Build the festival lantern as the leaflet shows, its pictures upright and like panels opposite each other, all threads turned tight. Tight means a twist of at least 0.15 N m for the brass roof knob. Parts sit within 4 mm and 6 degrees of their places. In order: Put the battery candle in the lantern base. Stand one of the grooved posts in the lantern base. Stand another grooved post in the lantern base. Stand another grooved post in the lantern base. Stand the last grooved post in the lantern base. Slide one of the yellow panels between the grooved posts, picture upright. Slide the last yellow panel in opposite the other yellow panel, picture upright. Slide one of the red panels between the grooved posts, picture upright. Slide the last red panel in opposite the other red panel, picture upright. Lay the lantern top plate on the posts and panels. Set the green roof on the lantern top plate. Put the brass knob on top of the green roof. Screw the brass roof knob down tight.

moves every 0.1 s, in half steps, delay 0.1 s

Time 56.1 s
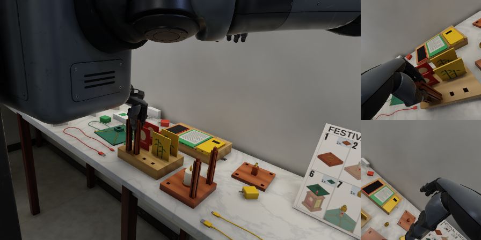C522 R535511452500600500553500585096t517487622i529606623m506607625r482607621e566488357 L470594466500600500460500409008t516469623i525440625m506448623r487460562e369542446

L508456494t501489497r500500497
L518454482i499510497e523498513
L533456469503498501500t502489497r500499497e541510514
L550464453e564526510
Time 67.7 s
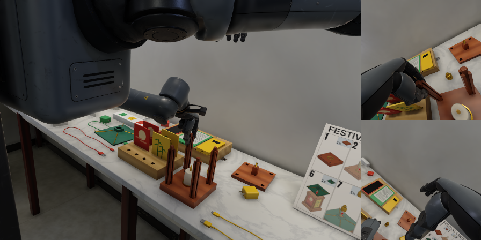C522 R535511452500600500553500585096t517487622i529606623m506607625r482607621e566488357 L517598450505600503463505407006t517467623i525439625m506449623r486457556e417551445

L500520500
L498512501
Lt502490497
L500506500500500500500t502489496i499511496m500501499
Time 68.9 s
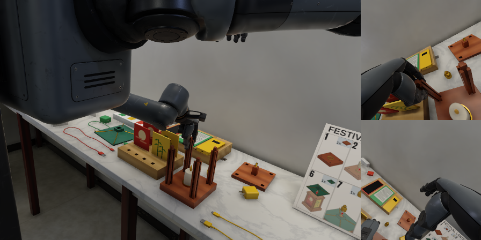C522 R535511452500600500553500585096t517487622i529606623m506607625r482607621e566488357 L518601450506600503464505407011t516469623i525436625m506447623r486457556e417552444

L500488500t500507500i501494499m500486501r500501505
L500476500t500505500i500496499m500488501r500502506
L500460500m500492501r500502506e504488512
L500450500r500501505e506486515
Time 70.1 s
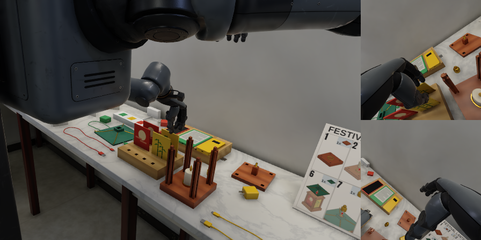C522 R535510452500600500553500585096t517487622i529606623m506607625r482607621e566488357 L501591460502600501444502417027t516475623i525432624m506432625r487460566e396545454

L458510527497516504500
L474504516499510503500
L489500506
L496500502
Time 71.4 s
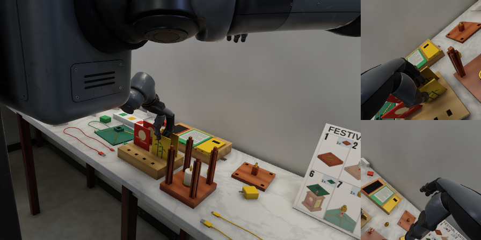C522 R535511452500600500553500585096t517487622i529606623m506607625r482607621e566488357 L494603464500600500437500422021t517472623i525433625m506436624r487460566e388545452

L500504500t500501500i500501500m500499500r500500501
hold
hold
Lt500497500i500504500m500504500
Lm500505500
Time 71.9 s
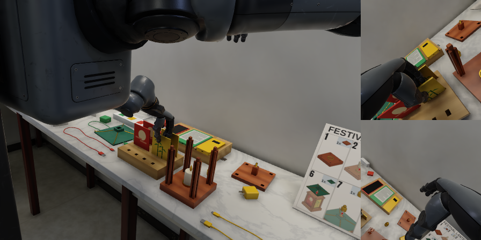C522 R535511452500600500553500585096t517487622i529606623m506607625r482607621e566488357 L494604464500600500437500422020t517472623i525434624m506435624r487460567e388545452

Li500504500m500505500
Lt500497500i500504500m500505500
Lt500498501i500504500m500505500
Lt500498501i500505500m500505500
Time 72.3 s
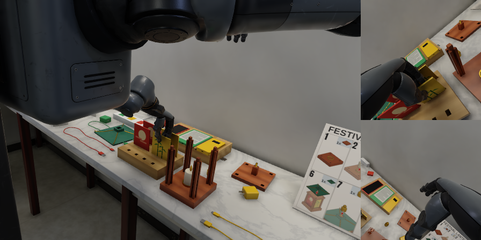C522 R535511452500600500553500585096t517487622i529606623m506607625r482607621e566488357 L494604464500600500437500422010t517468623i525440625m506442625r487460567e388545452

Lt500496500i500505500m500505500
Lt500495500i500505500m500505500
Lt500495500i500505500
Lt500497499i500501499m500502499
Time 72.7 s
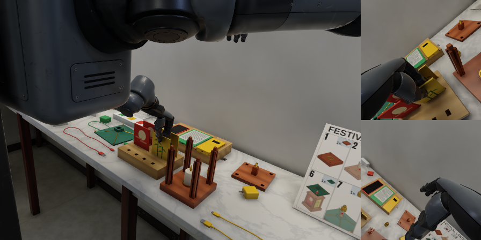C522 R535511452500600500553500585096t517487622i529606623m506607625r482607621e566488357 L494604464500600500437500422002t517465624i524446625m506447625r487460567e388545452

Lt501492497i500503498m500504497r500500498
Lt501486495i500505498m500507496r500500497
R504498495500502500500 L500492500t501485495i500506498m500508496r500500497
R510496486500504500500 L500480500t502485495i499507498r500500497
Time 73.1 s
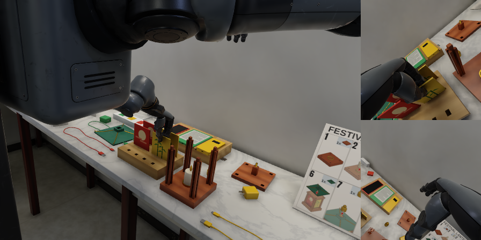C522 R535511452500600500553500585096t517487622i529606623m506607625r482607621e566488356 L494604464500600500437500422000t517463623i524447624m506447625r487460565e388545452

R522502468500508500500 L500460500500502500500m500509496r500500497e498482514
R538514448500514500500 L499442498500504500500r500500497e497474520
R551524433500518500500 L503434494500512500500r500500497e495470521
R559534422500520500500 L511438487502526499500
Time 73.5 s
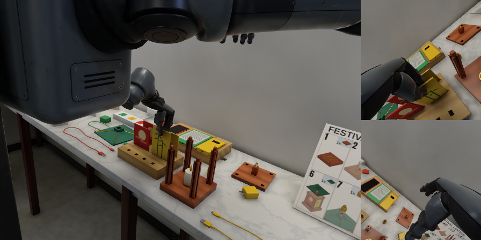C522 R542512444500600500560500580096t517487622i529606623m506607625r482607621e567487344 L494594464500600500435500424000t517463623i524447625m506448625r487460561e387540456

R563538417500522500500 L518444482502534499500r500499497
R563538417498522501500 L521450475500536500500
R562538420500522500500 L525452471500538500500
R560538421499522498500 L527456470501538497500m500507497r500499498
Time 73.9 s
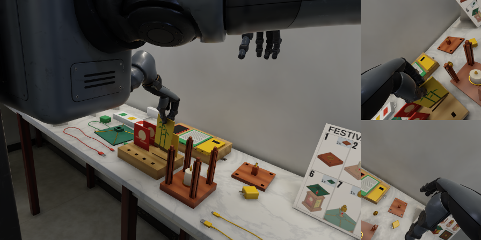C522 R556521427500600501572500569096t517487622i529606623m506607625r482607621e564482321 L498582459501600501418501443000t517463623i524447625m506448624r487459558e388534460

R561538418497522499500 L527456470501538497500
R563538417498522501500 L526456468500538500500
R560536421500522500500 L528458467499538498500
R555534428500520500500 L529460465499538498500e524466519
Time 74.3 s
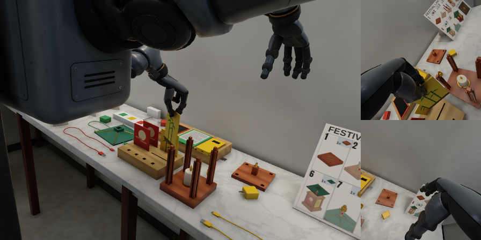C522 R570529409500600500583500556096t517487622i529606623m506607625r482607621e552469304 L505573453502600501405502469000t517463623i524447625m506448625r486458556e392528464

R545526443500516500500 L527460466501538497500
R532518461500512500500 L529460465501538497500
R517510480 L530466462499536498500
L532470461499536498500
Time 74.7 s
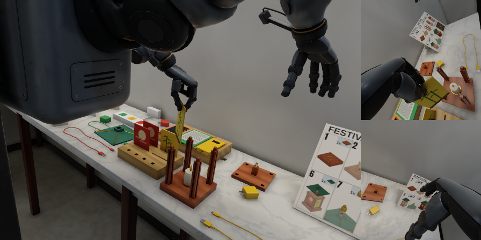C522 R578534398500600500588500547096t517487622i529606623m506607625r482607621e545463300 L511564444504600501400504498000t517463623i524447625m506448625r486458556e399521467

R502500499 L533476460499538498500
L538482460499538498500
L541490458499538498500
L541500458499536498500
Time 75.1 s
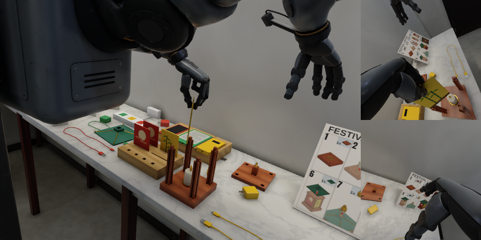C522 R579535398500600500588500547096t517487622i529606623m506607625r482607621e545463300 L519560436505600499404505527000t517463623i524447625m506448625r486458556e409518468

L541506458499536498500
L542510460499538498500
L537512467499534498500
L527512474499526498500
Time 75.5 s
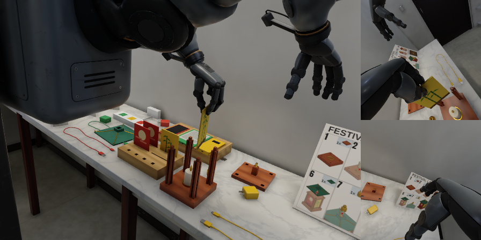C522 R579535398500600500588500547096t517487622i529606623m506607625r482607621e545463300 L529561426505600497415506552000t517463623i524447625m506448625r486458556e422517466

L517508484499516498500
L506504495
hold
hold
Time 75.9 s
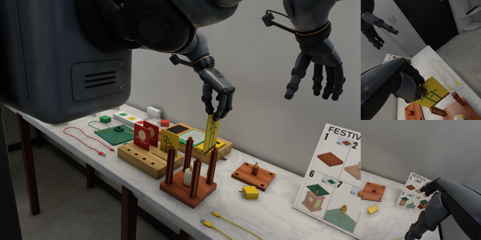C522 R579535398500600500588500547096t517487622i529606623m506607625r482607621e545463300 L532563424506600496421507561000t517463623i524447625m506448625r486458556e425517465

hold
hold
L498500501500508500500
L496498500501514502500
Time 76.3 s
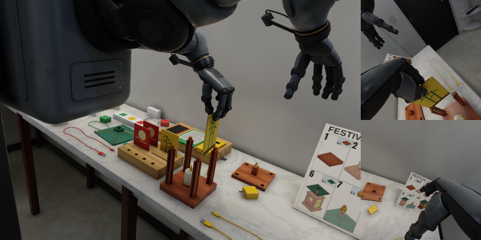C522 R579535398500600500588500547096t517487622i529606623m506607625r482607621e545463300 L532563424506600496421507561000t517463623i524447625m506448625r486458556e425517465

L496498497499514503500
L497498499498512501500
hold
L500502500500502500500
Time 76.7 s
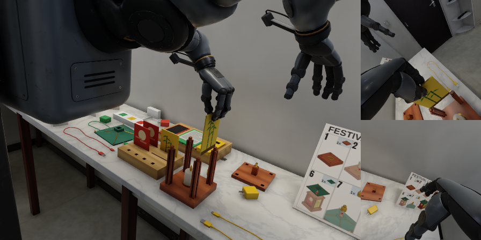C522 R579535398500600500588500547096t517487622i529606623m506607625r482607621e545463300 L531563424505600495427507568000t517463623i524447625m506448625r486458556e426517465

L499508498
L499514498
L500518500t501485495m500507495r500499500
L500518500e500500500
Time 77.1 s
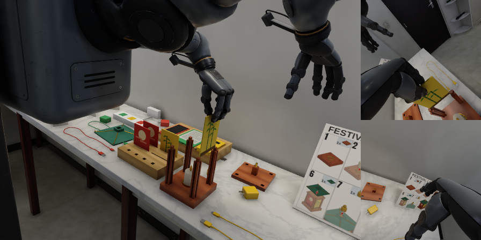C522 R579535398500600500588500547096t517487622i529606623m506607625r482607621e545463300 L531565424505600495428506569000t517463623i524447625m506448625r486458556e427518464

L498518501
L498518501
hold
L500504500
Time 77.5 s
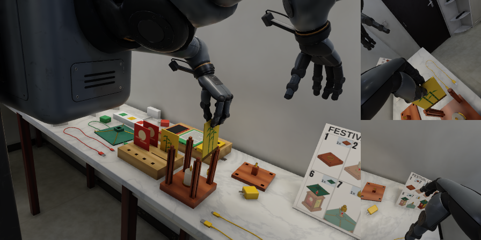C522 R579535398500600500588500547096t517487622i529606623m506607625r482607621e545463300 L531569424505600495428507569000t517463623i524446625m506449623r486457556e426519464

hold
hold
L500490500
L500478500
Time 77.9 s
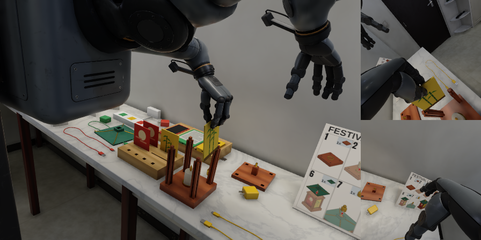C522 R579535398500600500588500547096t517487622i529606623m506607625r482607621e545463300 L531568424505600496428506569000t517463623i524446625m506449624r486457556e427518464

L500472500
L500472500
L500482500
hold
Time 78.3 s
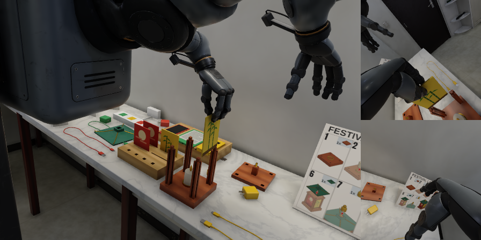C522 R579535398500600500588500547096t517487622i529606623m506607625r482607621e545463300 L531563424505600495428506569000t517463623i524446625m506448624r486457556e427516465

hold
hold
hold
Li499508496m500506497
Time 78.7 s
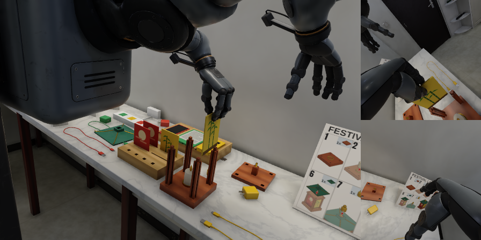C522 R579535398500600500588500547096t517487622i529606623m506607625r482607621e545463300 L531563424505600495428506569000t517463623i524446625m506448624r486457556e427516465

L498498501499500503500
L499498503495500507500
L501498502493502508500
hold
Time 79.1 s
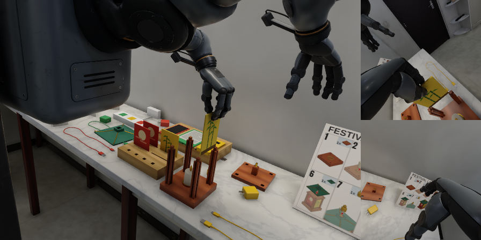C522 R579535398500600500588500547096t517487622i529606623m506607625r482607621e545463300 L531563424500600492428506569000t517462623i524446624m506448624r486457556e428516464

L500504500498500501500
L498510501
L498516501
L499518498
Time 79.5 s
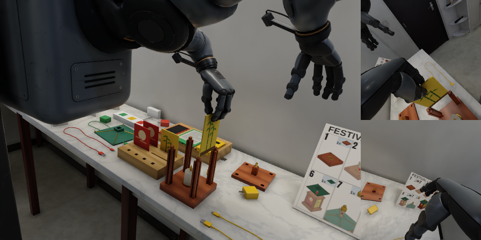C522 R579535398500600500588500547096t517487622i529606623m506607625r482607621e545463300 L531565424500600492428506569000t517462623i524446624m506448624r486457556e428517464

L499518498
L500518500
L500516500
hold
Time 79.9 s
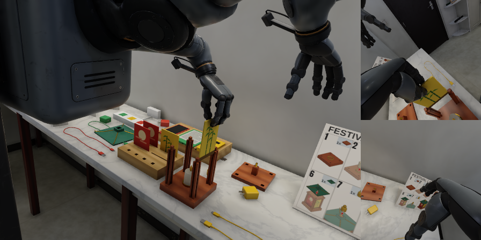C522 R579535398500600500588500547096t517487622i529606623m506607625r482607621e545463300 L531569424500600492428506569000t517462623i524446624m506448624r486457556e428519463

hold
hold
hold
L502510499503500501500
L502522499507500501500
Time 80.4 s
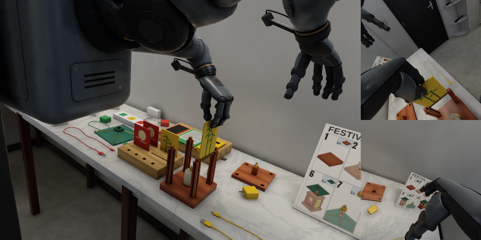C522 R579535398500600500588500547096t517487622i529606623m506607625r482607621e545463300 L531570424500600492428505569000t517462623i524446624m506448624r486457556e428519463

L502540499
L502554499
L499564498e502520490
L497566499
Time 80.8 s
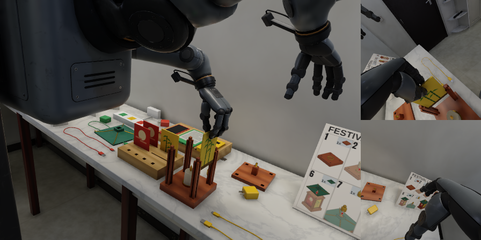C522 R579535398500600500588500547096t517487622i529606623m506607625r482607621e545463300 L531581424500600495428503569000t517462623i524446624m506448624r486457556e429523461

L498566501
L499564498
L499556498502498499500
L500544500
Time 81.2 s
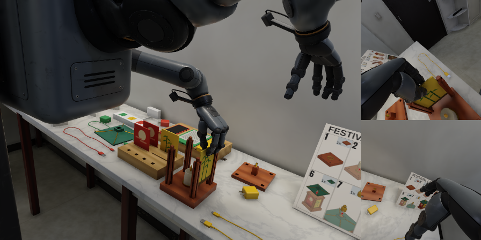C522 R579535398500600500588500547096t517487622i529606623m506607625r482607621e545463300 L531595424500600495427503569000t517462623i524446624m506448624r486457556e430529458

L500532500
L500520500
L500510500
hold
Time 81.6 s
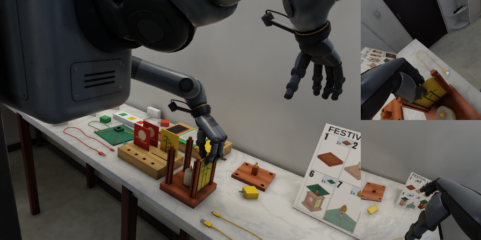C522 R579535398500600500588500547096t517487622i529606623m506607625r482607621e545462300 L531600424500600495427503568000t517462623i524446624m506448624r486457556e430531456

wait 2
Lt500489496i500506498m500505498
Lt500496499i500502499m500502499
Lt500501500i500499500m500499500
L498500501t500501500i500499500m500499500
L498488501t500502500i500498500m500498500
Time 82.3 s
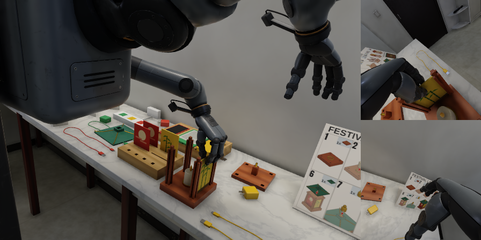C522 R579535398500600500588500547096t517487622i529606623m506607625r482607621e545463300 L531600424500600495427503568002t517464624i524445624m506447624r486457556e430531456

L500472500500498500500t500502500i500498500m500497500
L500446500t500505500i501494500m500493500r500501502
L498432501500498500500t500507500i501491500m500490500r500501505
L496438505500490500500m500491500r500501505e489470522
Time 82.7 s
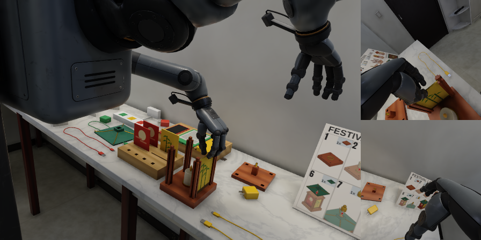C522 R579535398500600500588500547096t517487622i529606623m506607625r482607621e545463300 L531589424500600496426503568013t517469624i525439624m506440624r487458558e429527459

L491456514501480502500r500501505
L484472526501470502500r500501505
L478484536500464500500r500501504
L474494541500462500500r500501503
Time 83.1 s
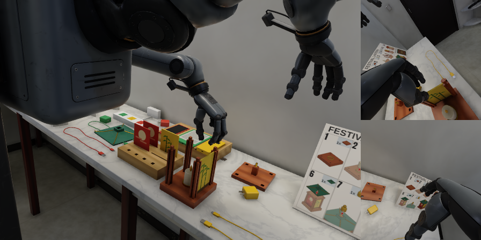C522 R579535398500600500588500547096t517487622i529606623m506607625r482607621e545463300 L528582429500600496414502551021t517472624i525435624m506434624r487459565e422524464

L472500542500462500500
L474504541500462500500
L477504542502462499500
L477506542503462501500
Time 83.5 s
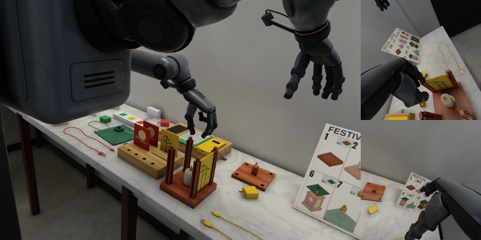C522 R579535398500600500588500547096t517487622i529606623m506607625r482607621e545463300 L522583438502600497403502524021t517472624i525435624m506434624r487460566e411527465

L476508540501462502500
L474510541501462502500
L476510540503462501500
L477510542503462501500
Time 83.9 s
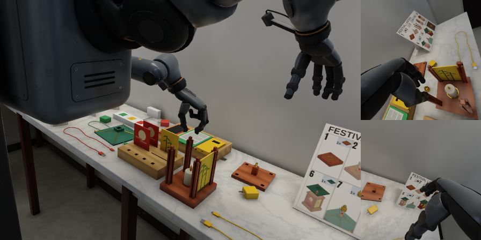C522 R579535398500600500588500547096t517487622i529606623m506607625r482607621e545463300 L517585447502600498400502495021t517472624i525435624m506434624r487460566e403532463

L476512540501462502500
L476512540501462502500
L477512542502462499500
L477512542502462499500
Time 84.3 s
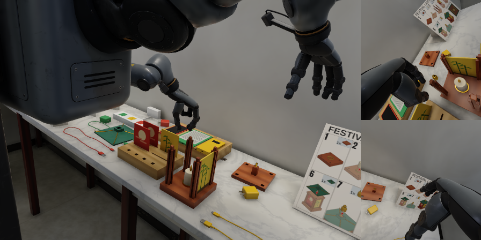C522 R579535398500600500588500547096t517487622i529606623m506607625r482607621e545463300 L512587456502600499406501466021t517472624i525435624m506434624r487460566e398536460

L477512542501462502500
L477512542501462502500
L476512540501462502500e492508493
L477510542501462502500
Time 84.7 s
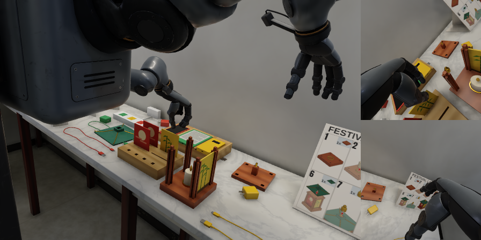C522 R579535398500600500588500547096t517487622i529606623m506607625r482607621e545463300 L506590466501600499420501440021t517472624i525435624m506434624r487460566e395539458

L477512539501464502500
L481512533501470502500
L485508524501478502500
L492504511501488502500
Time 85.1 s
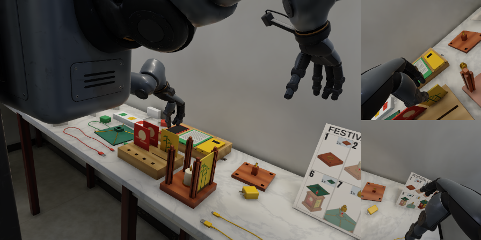C522 R579535398500600500588500547096t517487622i529606623m506607625r482607621e545463300 L502592473500600500436500424021t517472624i525435624m506434624r487460566e395542456

L499502503
hold
hold
L499510498
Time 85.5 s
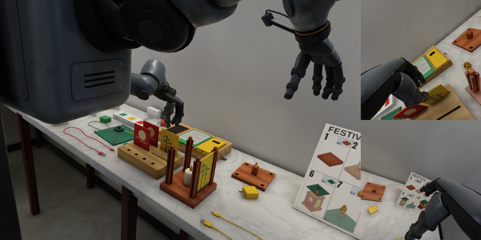C522 R579535398500600500588500547096t517487622i529606623m506607625r482607621e545463300 L502592473500600500437500423021t517472624i525435624m506434624r487460566e395542456

L499524498
L499540498
L499548498
L499542498
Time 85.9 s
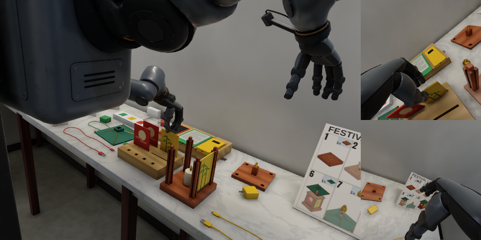C522 R579535398500600500588500547096t517487622i529606623m506607625r482607621e545463300 L502600473500600500437500423021t517472624i525435624m506434624r487460566e395544454

L499530498
L500514500
hold
hold
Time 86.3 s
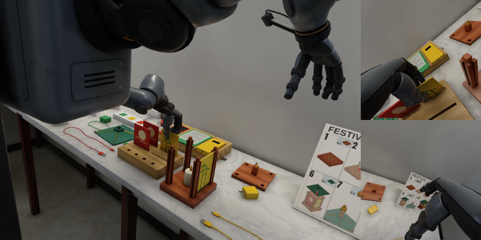C522 R579535398500600500588500547096t517487622i529606623m506607625r482607621e545463300 L502604473500600500437500423021t517472624i525435624m506434624r487460566e396546453

Lt500497500i500502500m500502500
Lt500495500i500504500m500505500
Lt500495500
Lt500495500i500504500m500505500
Lt500496500i500504500m500505500
Lt500496500i500504500m500505500
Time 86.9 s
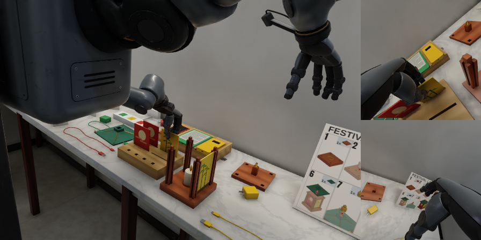C522 R579535398500600500588500547096t517487622i529606623m506607625r482607621e545463300 L502604473500600500437500423010t517466624i525439624m506440624r487460566e396546453

Lt500496500i500504500m500505500
Lt500495500i500504500m500505500
Lt500495500i500504500m500503500
Lt500500499i500505500m500500499
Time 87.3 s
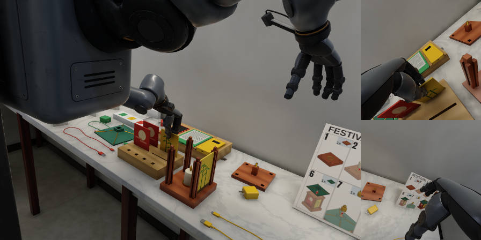C522 R579535398500600500588500547096t517487622i529606623m506607625r482607621e545463300 L502604473500600500437500423002t517463624i524444625m506445625r487460566e396546453

Lt500495498i500501499m500503498
Lt501489496i500503498m500506497r500500498
Lt502483494i500505497m500508497r500500497
Lt502483494i499507498
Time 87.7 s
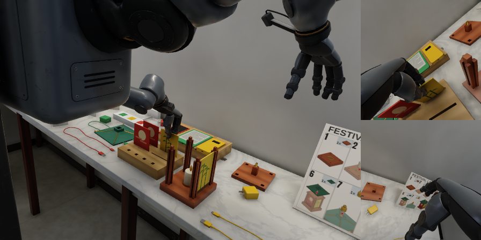C522 R579535398500600500588500547096t517487622i529606623m506607625r482607621e545463300 L502604473500600500437500423000t517462623i524445624m506446624r487460565e396546453

L500498500m500508496r500500497
L500486500r500500497
L500472500i499507497e497488511
L500454500r500500497e495480516
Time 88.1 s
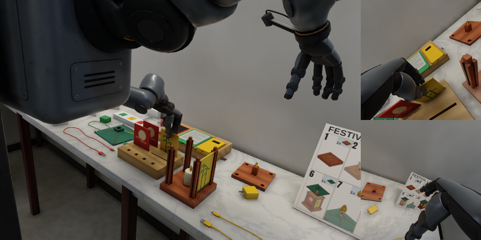C522 R579535398500600500588500547096t517487622i529606623m506607625r482607621e545463300 L502602473500600500437500423000t517461623i524445625m506446624r487460561e395545454

L499440498500504500500
L501446493500516500500
L503462485500530500500r500499498
L505470479502536499500
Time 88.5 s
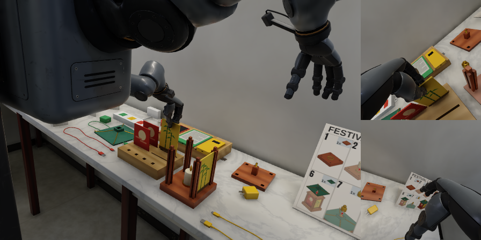C522 R579535398500600500588500547096t517487622i529606623m506607625r482607621e545463300 L502591472500600500430500428000t517461623i524445624m506446624r487460559e393540457

L503472476501536497500
L505472475499536498500r500499499
L507474474500538500500
L506476472500538500500
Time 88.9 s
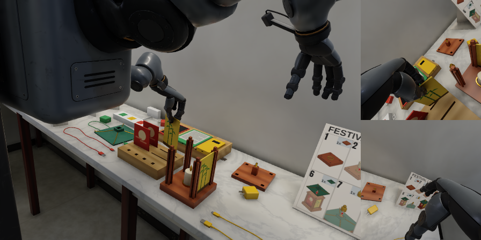C522 R579535398500600500588500547096t517487622i529606623m506607625r482607621e545463300 L503585467501600501413502450000t517461623i524445624m506446624r487458557e390535460

L504474473499536498500
L506474472499536498500e498468517
L507474474501536497500e501464520
L508474476499536498500
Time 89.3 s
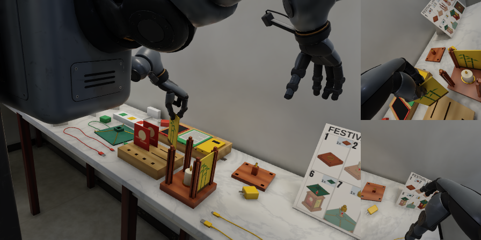C522 R579535398500600500588500547096t517487622i529606623m506607625r482607621e545463300 L505579460503600501403503477000t517461623i524445624m506446624r487458557e390528464

L508472476499536498500
L508474473499536498500
L507476474500536500500
L507474474500536500500
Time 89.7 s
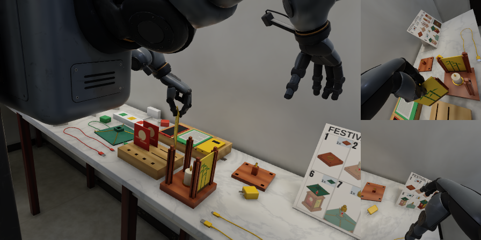C522 R579535398500600500588500547096t517487622i529606623m506607625r482607621e545463300 L506574455504600501400504505000t517461623i524445624m506446624r487458557e392521467

L507474474499536498500
L508474473499536498500
L508474473499536498500
L508476473499538498500
